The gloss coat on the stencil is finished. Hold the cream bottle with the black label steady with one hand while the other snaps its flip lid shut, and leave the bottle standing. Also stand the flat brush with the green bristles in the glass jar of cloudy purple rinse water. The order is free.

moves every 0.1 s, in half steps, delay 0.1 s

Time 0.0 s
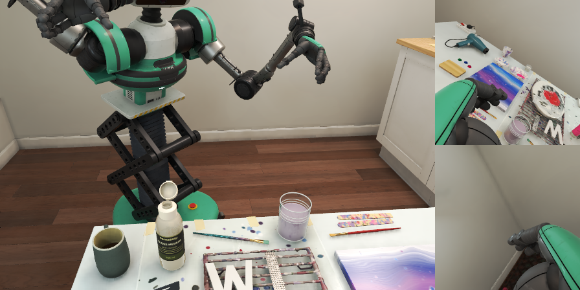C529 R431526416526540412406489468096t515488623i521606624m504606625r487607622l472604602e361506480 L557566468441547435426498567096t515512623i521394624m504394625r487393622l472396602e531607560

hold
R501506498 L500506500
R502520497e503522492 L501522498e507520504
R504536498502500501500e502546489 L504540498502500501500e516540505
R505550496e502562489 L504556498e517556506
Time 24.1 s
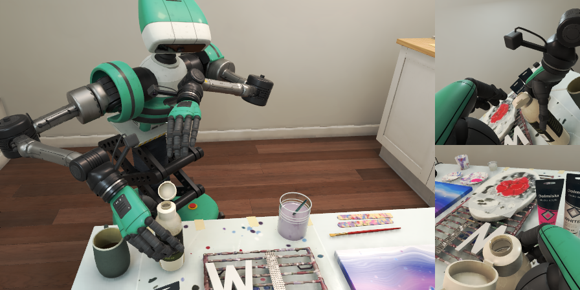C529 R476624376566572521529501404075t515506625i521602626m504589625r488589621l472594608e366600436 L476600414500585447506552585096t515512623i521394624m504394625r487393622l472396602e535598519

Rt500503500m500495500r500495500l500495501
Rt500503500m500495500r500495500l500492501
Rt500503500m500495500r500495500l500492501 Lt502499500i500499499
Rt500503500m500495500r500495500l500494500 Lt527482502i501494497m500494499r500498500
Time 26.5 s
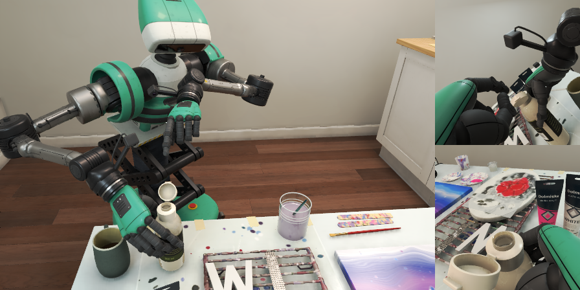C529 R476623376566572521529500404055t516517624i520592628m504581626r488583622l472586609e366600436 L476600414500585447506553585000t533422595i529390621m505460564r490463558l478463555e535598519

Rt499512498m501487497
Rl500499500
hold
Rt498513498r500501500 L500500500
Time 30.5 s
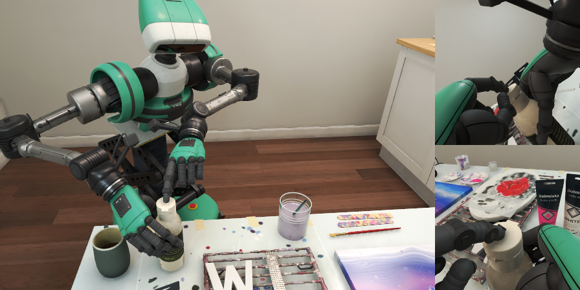C529 R476624376566572521529500404054t515517624i520591628m504581626r488582622l472585609e366600436 L479613388499583445508555583000t533422595i529389621m505460564r490463558l478463555e523590510

Li499511503
Rt498511498m500489498r500499500 L500506500
Rt499505499m500495499 L502492501506498499500
R499500497t500501500m500501500r500501500 L504472505
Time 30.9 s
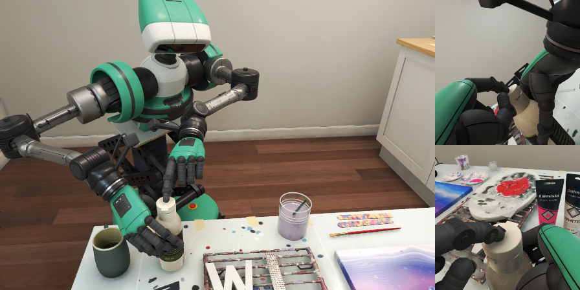C529 R476624376566572521529500404055t515515624i520591628m504580626r488582622l472585609e366600436 L479613388499584445507555583000t533422595i529391621m505460564r490463558l478463555e523589510

Rt501500500i500501500m500502500r500502500l500501500 L510454514i498508502
Rt500499500i500502500m500502500r500503500l500502500 L518442523i499499500e523456517
Rt500499500i500503500m500503500r500503500l501501501 L528444534i500493498e536444530
R499500502t500496500i500504499m500505500r500505500l501502500 L534452543i501492498e543454537
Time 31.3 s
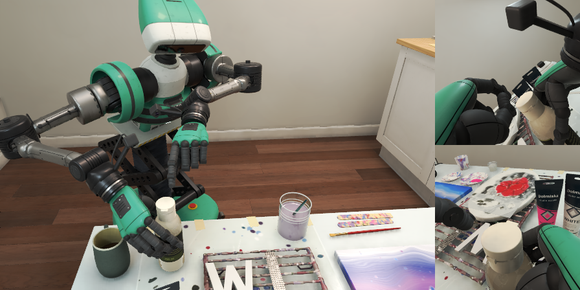C529 R476624376566572521529500404059t516514624i520593628m504582626r488584622l472587609e366600436 L482603392500585447507553584000t533422595i528398624m505460564r490463558l478463555e526584512

R480498494t500483500i500508498m500514500r500512500l500507498 L538462548i501494498e549474543
R456496487t499476499i500509498m500517500r500514500l500513495 L538468548e545482541
R434492482t500478498i501510497m500518499r500514500l499517492 L534476543e539486536
R422484477t500489498i501507498r500509500 L527482536i500499500e530488531
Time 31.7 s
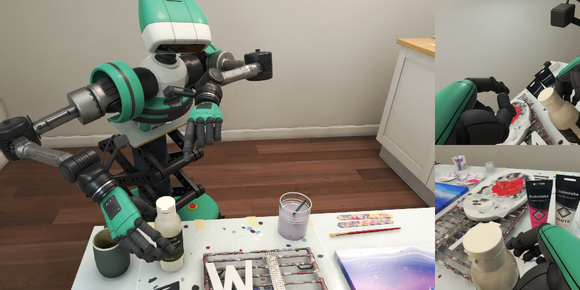C529 R470623374566572521529500404090t515494624i521600626m504598626r488597622l473596607e365602438 L490595402500584446507553584000t533422595i529391621m505460564r490463558l478463555e535577520

R421472476r500507500 L517490522
R426460479r500505500
R441454484
R460454489
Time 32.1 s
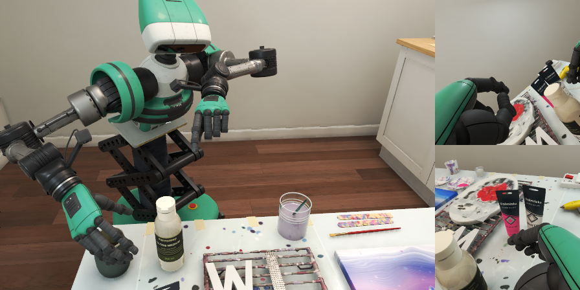C529 R454616369567572520529500404096t515487623i521605624m504606625r488607622l473601604e361609444 L493593406500585447507553584000t533422595i529390621m505460564r490463558l478463555e540575525

R478468493
hold
R500498500i500501500
R500500500
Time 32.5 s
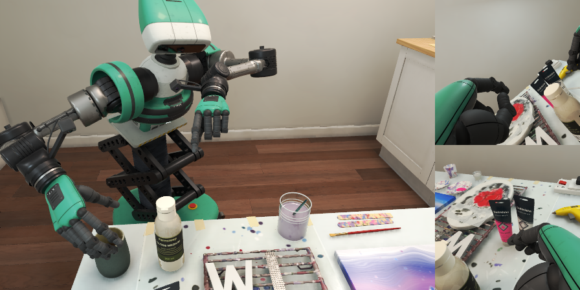C529 R450611368566572521530500405096t515487623i521605624m504606625r488607622l473601604e362609444 L493594406500585447507553585000t533422595i529390621m505460564r490463558l478463555e539575524

hold
hold
hold
hold
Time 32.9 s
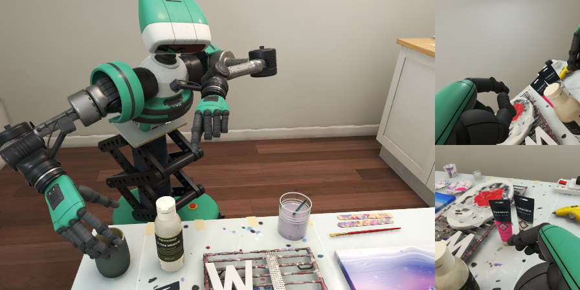C529 R450611368566572521530500404096t515487623i521605625m504606625r488607622l473601604e362609444 L493594405500585447507553585000t533422595i529390621m505460564r490463558l478463555e539575524

hold
hold
hold
hold
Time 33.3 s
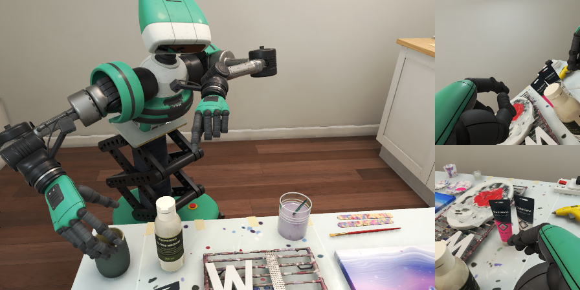C529 R450611368566572521530500404096t515487623i521605625m504606625r488607622l473601604e362609444 L493594405500585447507553585000t533422595i529390621m505460564r490463558l478463555e539575524

done
